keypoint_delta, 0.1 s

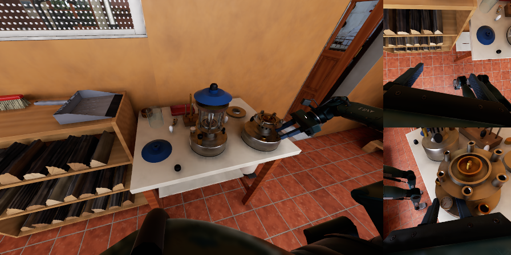R 409 396 433, -72 70 4, 5 0 100, 39. L -437 199 110, 1 91 42, 100 0 -3, 110. Base. Camera 490, 0 64 77, 100 0 0

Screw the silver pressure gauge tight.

R500500500500501499500501499 L500500500 B500500500
